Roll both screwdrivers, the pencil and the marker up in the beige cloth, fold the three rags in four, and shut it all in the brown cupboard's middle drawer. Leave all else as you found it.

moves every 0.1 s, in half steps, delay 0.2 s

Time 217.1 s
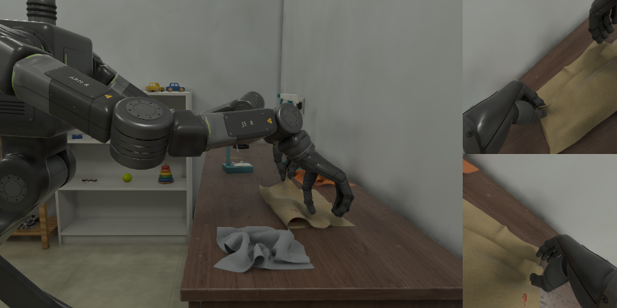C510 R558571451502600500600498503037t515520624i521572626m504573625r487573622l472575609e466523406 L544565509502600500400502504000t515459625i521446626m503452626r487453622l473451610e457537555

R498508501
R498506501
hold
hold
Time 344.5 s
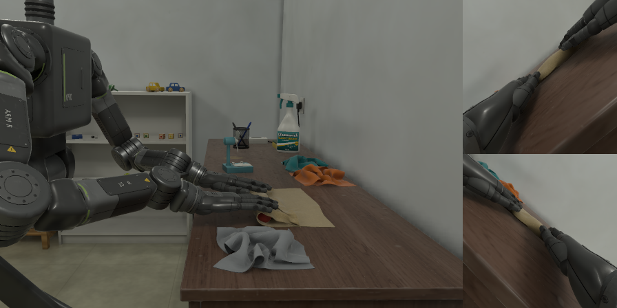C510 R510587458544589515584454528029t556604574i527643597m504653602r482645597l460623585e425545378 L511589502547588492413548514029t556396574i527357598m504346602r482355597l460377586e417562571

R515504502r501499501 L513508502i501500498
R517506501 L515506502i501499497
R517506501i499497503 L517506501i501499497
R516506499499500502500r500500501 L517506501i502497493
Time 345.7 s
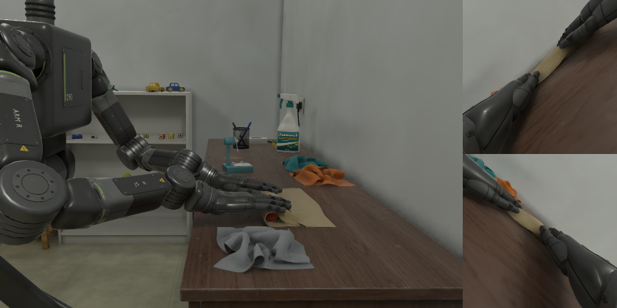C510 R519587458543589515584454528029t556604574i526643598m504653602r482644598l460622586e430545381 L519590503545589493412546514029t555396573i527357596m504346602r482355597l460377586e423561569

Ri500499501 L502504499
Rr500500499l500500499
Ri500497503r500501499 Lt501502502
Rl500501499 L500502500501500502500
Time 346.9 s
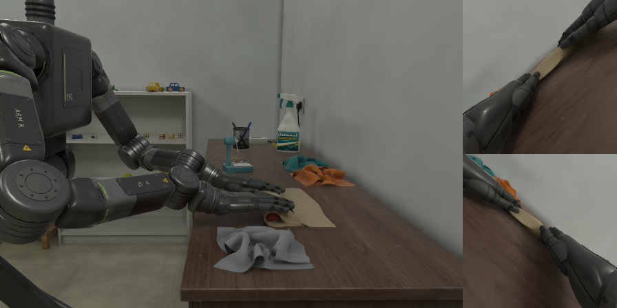C510 R520587458543589515584454528029t556604574i527642596m504653602r482646597l460623585e431545382 L520590503545589492412546514030t555396574i527357597m504346602r482355597l460377586e423561569

R516502504 L517504501t501501502
R518502503 L520504503t500501501
R520502503i499499501 L520504503r500501500
R520502503 L520504503
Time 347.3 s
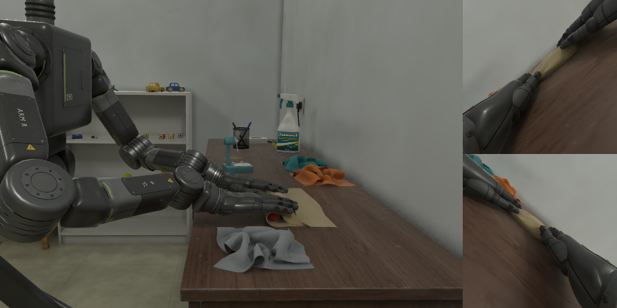C510 R522587459543589515584454528030t556604574i527644596m504653602r482645597l460622586e432545383 L523591503545589492412546514030t557397575i526357597m504346602r482355597l460377586e425560568

R520502503 L520504503t499500501
R517502501 L520504503r500499500
R517504501t500500501i500500501 L520504505i501500500
R520504503 L520504503t498500501
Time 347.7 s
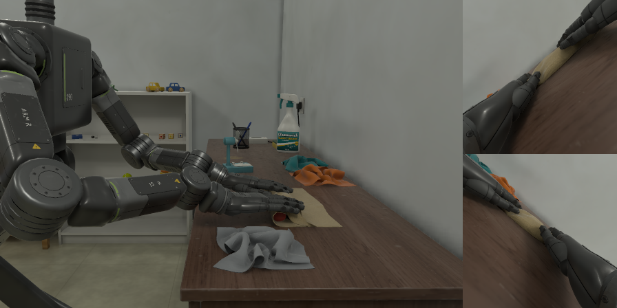C510 R526588459543589515584454528029t556604574i526644596m504653602r482645597l460622586e435545385 L527591503545589492412546514030t557397574i526357596m504346602r482354597l460377586e427560567

R520502503t500500501 L520506503t497500501r500501500
R517504501i500498502 L518506503t496500501i500500501r500500499
R515506502i500498502 L516506504
R513506502t501499501i500498502 L514506504t496499501r500499498
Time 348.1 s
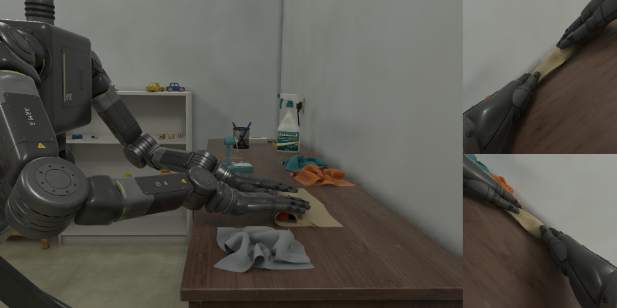C510 R530587459544589515584454528029t556604573i527644597m504653602r482645598l460622586e437545386 L530590503546588492413547514031t555397575i527356596m504346602r482355597l460377586e430559566

R511504501 L509508504t495498501r500499498
L507508502t497499501i500502502r500499497
R504504501t500499502 Lr500499497
Li500502502r500499496
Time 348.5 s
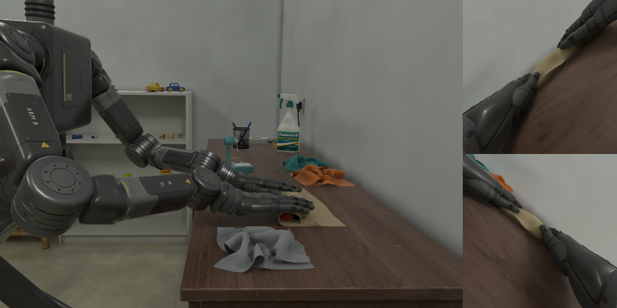C510 R531587459544589515584454528029t557604573i527643597m504653602r482645598l460622586e438544387 L532590504546588492413547515030t553396575i527356596m504346602r482355598l460377586e431558565

Rt500498503 Lr500498495
Rt501498503 Lr499497495
Rt500498503i499500500 Lr500500501
Rt499499503 Li501502503
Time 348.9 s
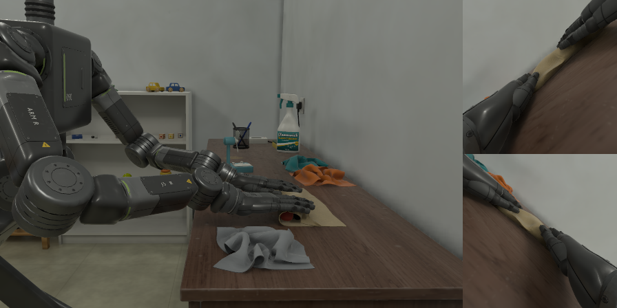C510 R532587459544589516584454528029t557604574i527643598m504653602r482645598l460622586e438544387 L532591503546589492413546514029t553395574i526356596m504346602r482352593l460377586e431558565

Ri500501499
hold
Rt498499503 Lt499500500r500501501
Rt500498502 Li500504505
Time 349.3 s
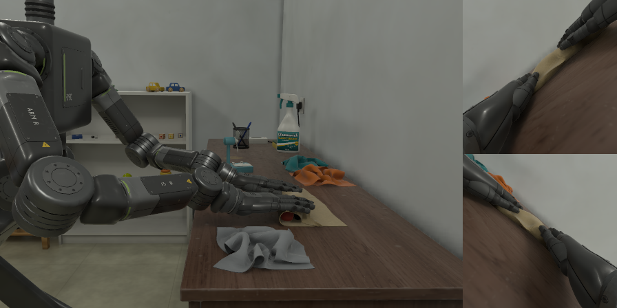C510 R531587460544589516584454528030t556604574i527644597m504653602r482645598l460622586e438544387 L532591504546589492413546514030t553395575i527354595m504346602r482355597l460377586e431558565

Li500505505
Rt499499502 L499506502
R499498498 L499502502
R499492498t498500502 L499492502
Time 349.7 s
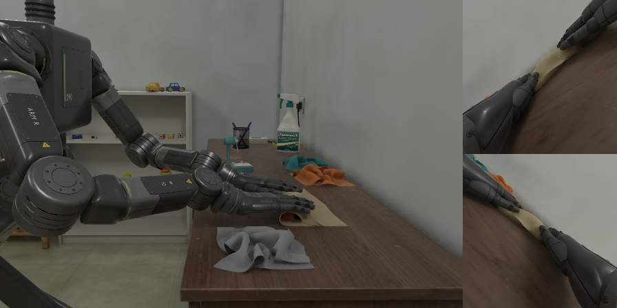C510 R532587460544589516584454528030t557603574i527644597m504653602r482645598l460622586e438544387 L532591504546589492413546514029t552395574i527356597m504346602r482355598l460377586e431558565

R501478498 L499480502501500504500t499500501
R501466498497502503500t497500501 L499466504502498506500t500500501
R501454496495504510500t499501500 L497452505501496512500t503500500i500499499
R500450492493506519500t500501499 L494446508503494518500t504501499i500498498
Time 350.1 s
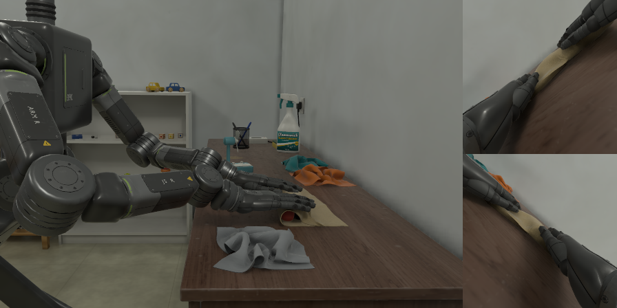C510 R532583459542590514585456528030t554603576i527644597m504653602r482645598l460622586e439543386 L532587504543590493411544514028t552395575i527359600m504346602r482355598l460377586e432557566

R499448490492508523500t501501498 L493442510502494522500
R499448488493510525500 L493444510503494524500t498499500i500498498
R499450488495510524500 L491446511503494526500t494498500i500499499e541466505
R498452486495508524500 L491448511503494524500t498499500
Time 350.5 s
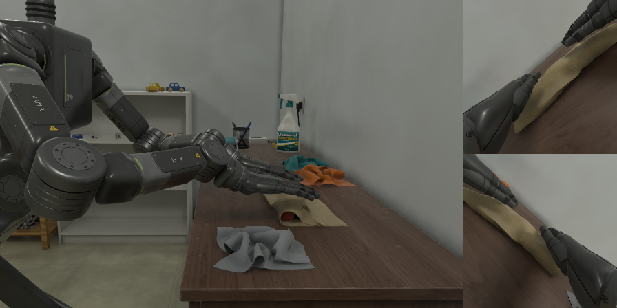C510 R532574456529595507592470525029t555604574i527644597m504653602r482645598l460622586e445535384 L530577506530595496405530510029t555396574i527357597m504346602r482355598l460377586e438553567

R499456488494508523500e532460501 L491450511502496522500
R499460490495506518500 L493458510504496520500t503501500
R500472494496504514500 L494468508502496514500
R499482496498504509500 L497480503502498508500
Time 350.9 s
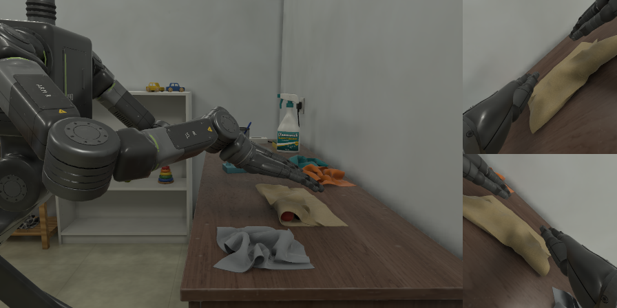C510 R531567454515599503596484521029t555604574i527644597m504653602r482645598l460622586e451527384 L528568508515599499402515508029t554396574i527357597m504346602r482355598l460377586e445547568

R499490498 L496490501
R498494501 L498494501501500502500
L499498502
hold
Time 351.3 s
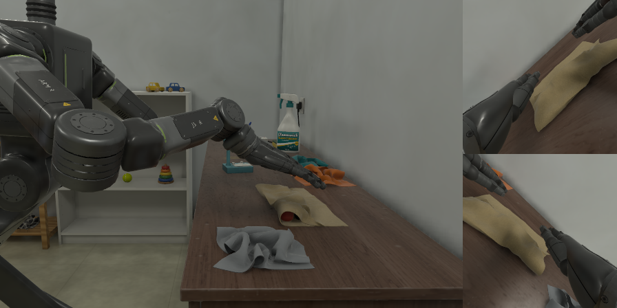C510 R531565453513599502597487520029t555604574i527644597m504653602r482645598l460622586e452526385 L528567508513599500401513507029t555396574i527357597m504346602r482355598l460377586e447545567

hold
Lt505503502i499502503m500501501
Lt520521513i498511512m500508508r500502503
Lt521550531i496520518m500520516r502511510l502503504
Lt497577544i496528520m500532519r504523518l506508509
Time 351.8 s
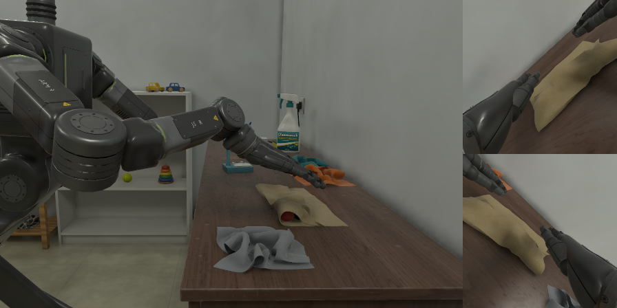C510 R531565453513599502597487520029t555604574i527644597m504653602r482645598l460622586e452526385 L528567508512599500401512507030t558398575i526357598m504347602r482355598l460377586e447545567

Lt454590538i496526515m499532514r504524516l510514513
Lt441571520i498516509m499523508r503526513l509515512
Lt460540504i499509505m500514504
Lt479517497m500508501r501510504
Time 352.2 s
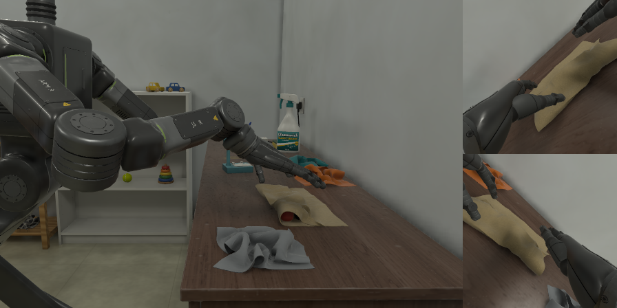C510 R531565453513599502597487520029t555604574i527644597m504653602r482645598l460622586e452526385 L528567508513599500401513507092t536495626i521390622m504385624r487383618l469390598e447545567

Ll501500501
hold
Rt505497502i500498503m500500501 Ll501501501
Rt520478513i498489511m500493507r501498503
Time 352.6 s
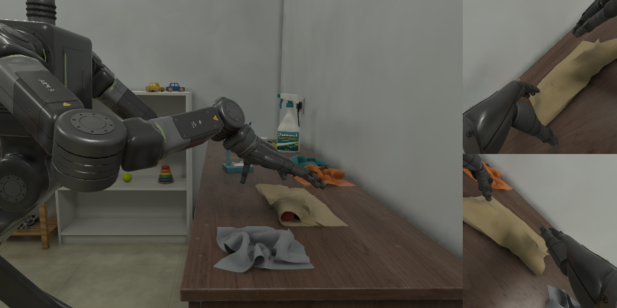C510 R531565453513599502597487520029t555604574i527644597m504653602r482645598l460622586e452526385 L528567508513599500401512507096t516512623i521396625m504393625r488393622l471394601e447545567

Rt520449532i496477520m500479517r502488511l502497504
Rt496422544i495470522m500467519r504478517l505494507
Rt452410538i497479514m500466515r504469519l509488512
Rt445435521i498483509m500475508r503481511l509488511
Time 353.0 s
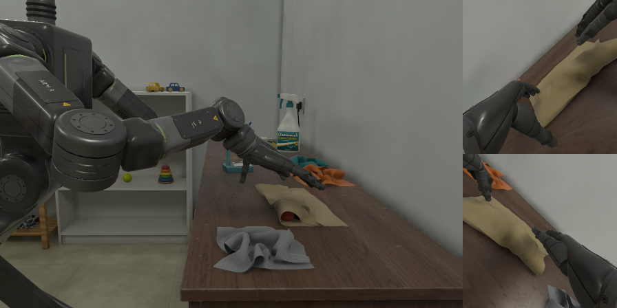C510 R531565453513599502597487520054t576559604i523623616m504633618r484633609l462620589e452526385 L528567508513599500401512507096t515512623i521396625m504393625r488393622l472396602e447545567

Rt457462504m500486503r502484507l506491508
Rt481482497
Rt491491497l502496503
hold
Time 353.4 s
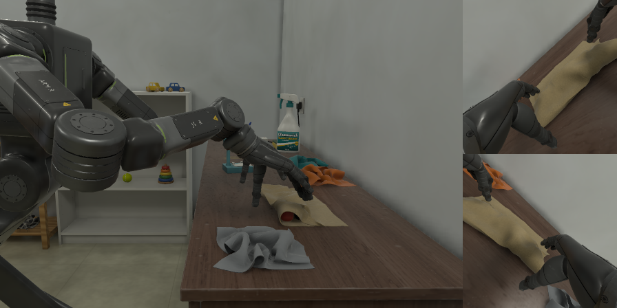C510 R531565453513599502597487520096t521494625i521607624m504608625r487610621l470608600e452526385 L528567508513599500401513507096t515512623i521396625m504393625r488393622l472396602e447545567

Rt498502500i500495501m500498500r500498500l501497502 Lt500499500i500501500m500502500r500502500l500501501
R500496500498500501500t500509501i500488501m500492500r500492500l501494503 L501496502t500493501i500507500m500508500r500508500l501505503
R504494501t500514502i500485501m500488500r500488500l500491505 L505494503500498500500t500488501i500511500m500513500r500512500l501508504
R515488502499502502500t500513501i500487500m500488500r500489500 L511490503499494502500t499485501m500513500r500512500l501509505
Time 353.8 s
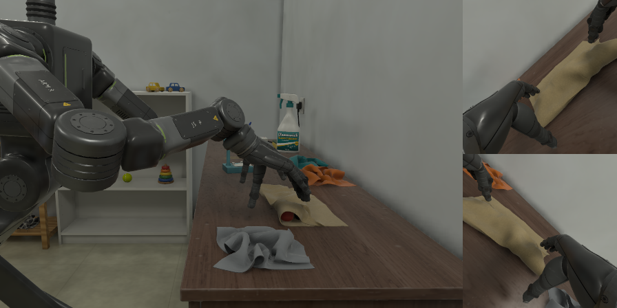C510 R531565453513599502597487520096t515489623i521603625m504606625r488606622l472604602e453526385 L528567508513599500401512507096t516511623i521398626m504395625r488394622l472396603e447545567

R523484502499502504500i500488500m499488500r500489500l500494503 L518486505499492504500t499487500i500510499m500512500r500512500l500509504
R532478501500504506500i500488500m499488500r500489500l501492503 L525482507500490506500t500488500i500512500m500512500r500512500l500509503
R534478501498504509500t500502498i500487500m500488500r500489500l501489502 L529480508500490508500t500487500i500513500m500512500r500512500l500511502
R537476500498504509500t500508499i500495500m500488500r500489500l500489501 L531478508498490509500t500488500i500512500m500512500r500512500l500512500
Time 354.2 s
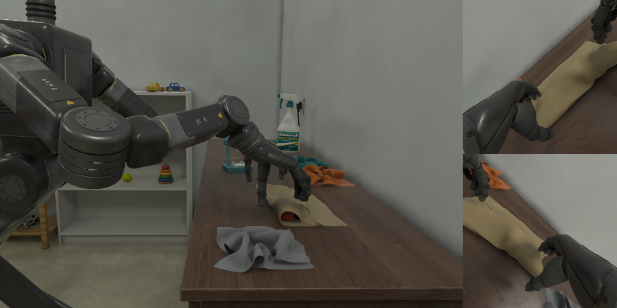C510 R535563453510600501598490519066t515504625i521583625m504588625r488589622l472593608e456524387 L532565509510600500401510503065t515493624i521414625m504413625r488412622l473410609e450543564

R537476500498504507500t500511500i500496500m500494500r500490500l500489500 L532478510498490507500t500497500i500501500m501500500r500506500l500507500
R538476502498504507500t500512500i500498500m500495500r500495500l500495500 L531478508500488506500t500502500i500501500m500501500r500501500l500499500
R538478502498504507500t500501500m500499500r500496500l500495500 L532480510500488508500t500498500i500502500m500504500r500503500l500502500
R538484502500504506500t500506499i500495499m500496499 L533484507500490506500i500504500m500505500l500504500
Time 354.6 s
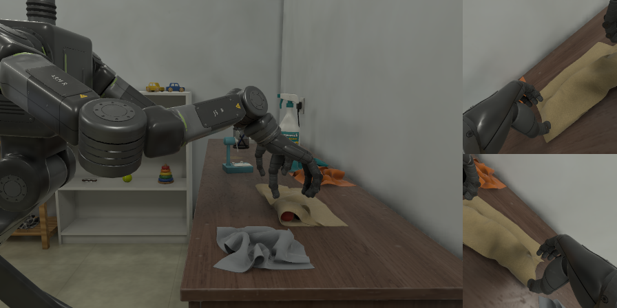C510 R543559453504600500599496516047t515514624i521575625m504578625r488577622l473579609e461521393 L538561511504600500400504495050t515485624i521422625m504420625r488422622l473419609e455539560

R537490500500504506500t500502500i500499500m500498500 L534492509500492506500t500495500m500504500l500503500
R537498500t500504500i500499500 L535498507501494502500t500494499i500504500l500501500
R538504502t501510499i500496500m500497500 L538504508501496502500t500499500i500501500
R538510504500502500500t500501500i500501500m500499500 L537510506500496500500
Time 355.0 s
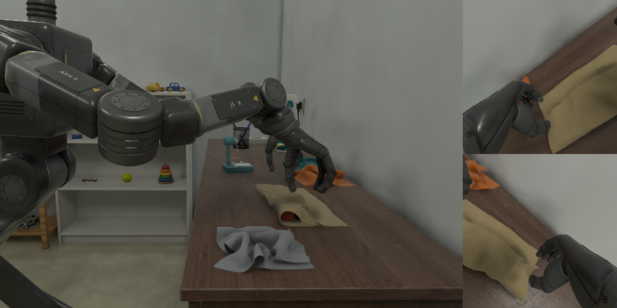C510 R550557453499600500599501514041t515518624i521573625m504575625r488575622l472577609e466518400 L545560512500600500401500490040t515480624i521426625m504425625r488425622l472422610e459534556

R538514502500504500500m500501500 L539512505
R538516502m500501500 L539514505i500499500
R538516502499504498500m500501500 L539512505500498500500
R536514502i500501500 L535510505
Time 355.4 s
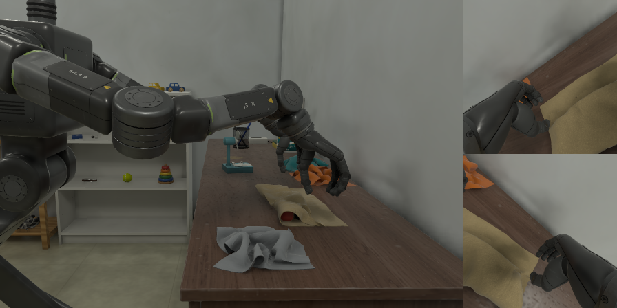C510 R557560453499600500599501512038t515520624i521573625m504574625r488575622l472577609e469517406 L552562513499600500401499488040t515480624i521426625m504425625r488425622l473423609e462530551

R530512502 L530510504
R521508502 L522508504499498498500
R513504502500500500500 L513504502
R506502500 L505500503
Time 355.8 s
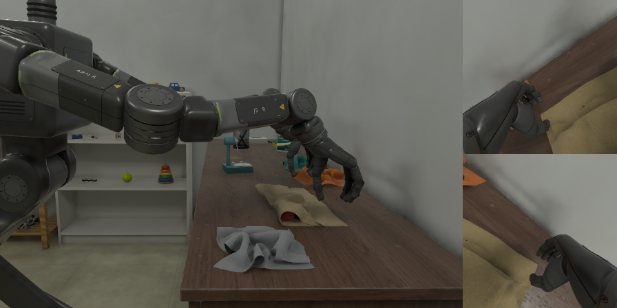C510 R565563454499600500599501511040t515519624i521574625m504574625r488575622l472577609e471516413 L559565514499600500401499487040t515481624i521426625m504425625r488425622l473423609e465526547

L501498502
hold
hold
hold
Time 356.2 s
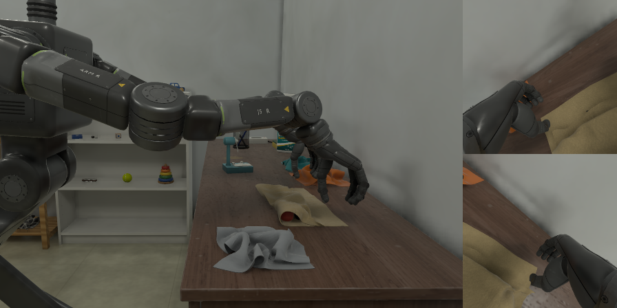C510 R566564454499600500599501511040t515519624i521574625m504574625r488575622l472577609e471516415 L560565514499600499401499486040t515481624i521426625m504425625r488425622l473423609e465525546

hold
hold
R494496500 L496498501
hold
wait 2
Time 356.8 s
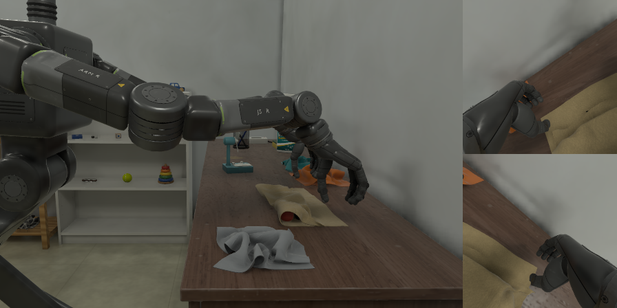C510 R565564453499600500599501511040t515519624i521574625m504574625r488575622l472577609e471516414 L560565514500600499401499486040t515481624i521426625m504425625r488425622l473423609e465525546

R497500503 L494500502500502500500
R497502505 L492502502500506500500
R493506506 L489506505500514500500
R492510509 L487508506500520500500
R490516509e499502502 L483512507500524500500
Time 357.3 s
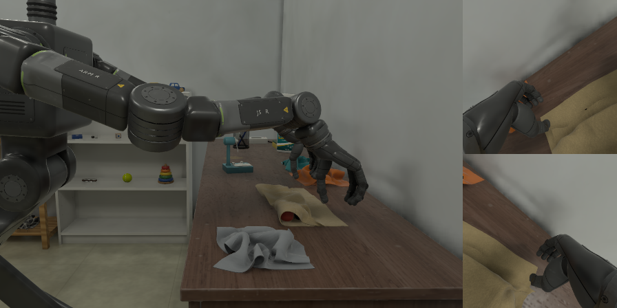C510 R565565454499600500599501511040t515519624i521574625m504574625r488575622l472577609e471516414 L559566514499600500400499490040t515481624i521426625m504425625r488425622l473423609e464526548

R490518509e499504502 L481514506500528500500
R490518509 L481516507500530500500
R488520508500498500500 L483516505500528500500
R488518508 L483516505500522500500
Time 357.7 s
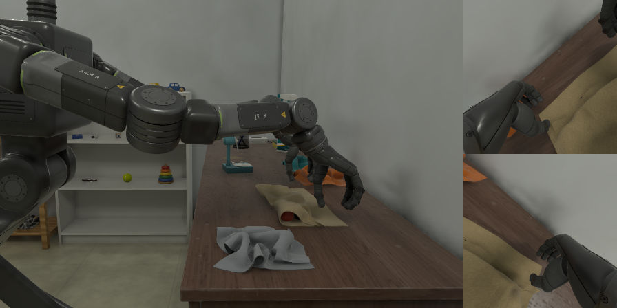C510 R563569456499600500599501511040t515519624i521574625m504574625r488575622l472577609e471518414 L556570516499600500401499511040t515481624i521426625m504425625r488425622l473423609e462530553

R487518506 L484514502500516500500
R487516506 L485516504500510500500
R488514503 L488514501500508500500
R490510503 L490508501
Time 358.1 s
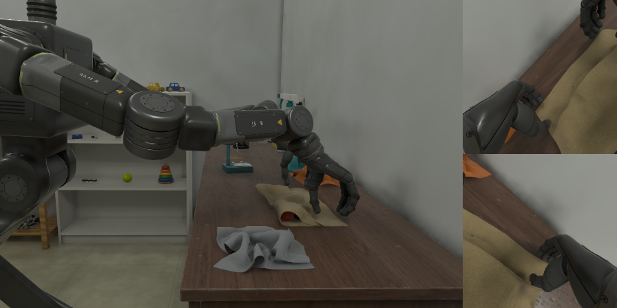C510 R561572457499600500599501512040t515519624i521574625m504574625r488575622l472577609e470520414 L553573516499600500402499520040t515481624i521426625m504425625r488425622l473423609e460533556

R494506500 L494504500500504500500
R496502501
hold
hold
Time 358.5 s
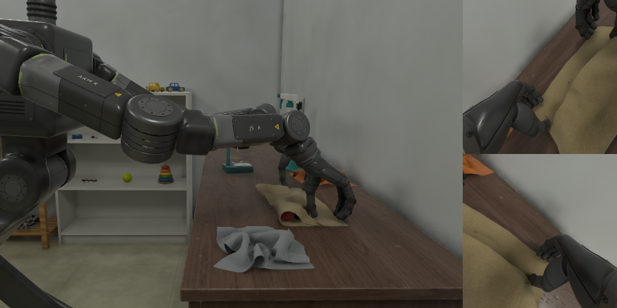C510 R561574457499600500599501512040t515519624i521574625m504574625r488575622l472577609e469521413 L552574516499600501403499523040t515481624i521426625m504425625r488425622l473423609e459534557

hold
L496498501
R494502500 L496502501
R492506500 L496508501
R494508500 L496508501
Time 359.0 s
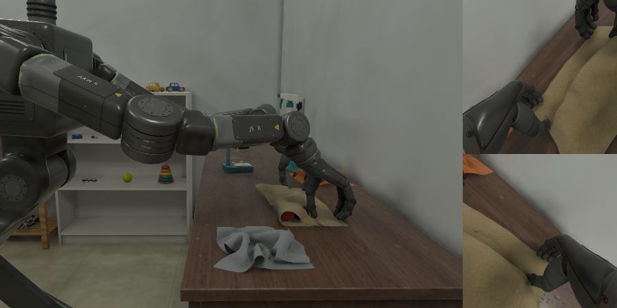C510 R560574457499600500599501512040t515519624i521574625m504574625r488575622l472577609e469521413 L552574516499600500403499523040t515481624i521426625m504425625r488425622l473423609e459534557

R496508499 L498508501
R498510499 L498508501
L498508501
hold
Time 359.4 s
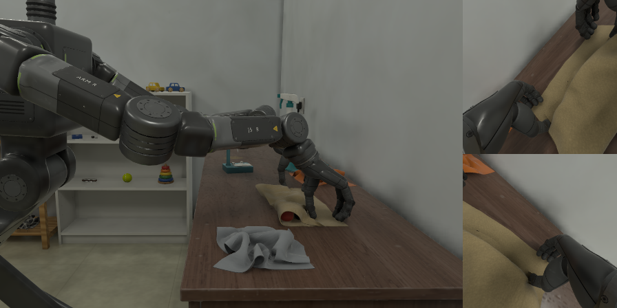C510 R560575457500600500599500512040t515520624i521575625m504575625r488575622l472577609e469522413 L552575516500600500403500523040t515481624i521426625m504426625r488425622l473423609e459534557

Rt500499501
R498508499i500499501
Li501500501m500500501
Rm500500501
L496508501i501499501
hold
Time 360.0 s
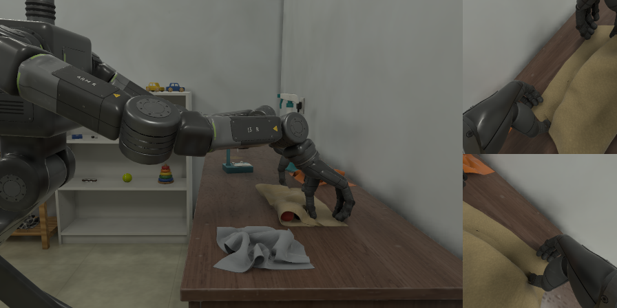C510 R560575457500600500599500512040t515519625i521574626m504574626r488575622l472577609e469522413 L552575516500600500403500523040t515481624i521427626m504426625r488425622l473423609e459534556

Lm499499500
Rm500501500
Ri500501500 Li500498500m499499500
Lt501499500m500499500
Ri500501499
L496508501501500502500
L496508501500500500500i501498500m500499501
Rt500499500 L496508501499500498500
R496508499
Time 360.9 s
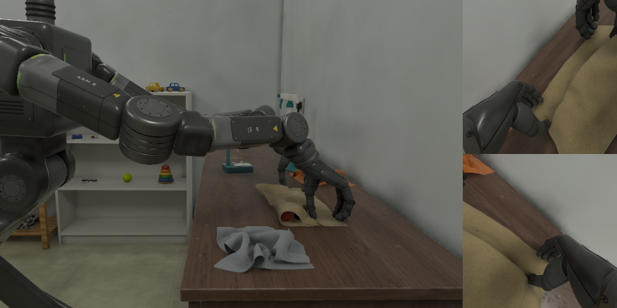C510 R560575457499600500599501512040t515519625i521574625m504574625r488575622l472577609e469522414 L552575516501600500403501523040t515481624i521426625m504426625r488425622l473423609e458534557

Rt500499499
L498506501m501499500
Rm501500500 Li499500500
Li499501500
Rt500503500i500499500m500499500r500495500l500496500
Rt501510499i500496500m500497500l500495500
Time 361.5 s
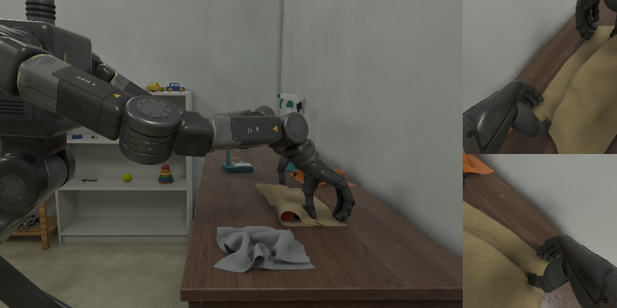C510 R560575457500600500599500512040t515519624i521575625m505574625r488575622l472577609e469522413 L552575516501600500403501523040t515481624i521425625m505425625r488425622l473423609e458535557

Rt501517497i500492499m500496499
Rt501516497i500492499m500495499r500498500
Rt501507499i500495500r500497500l500497500 Li500501500m499499500
Rt500499501m500497500r500496500l500496500 Lt501500500
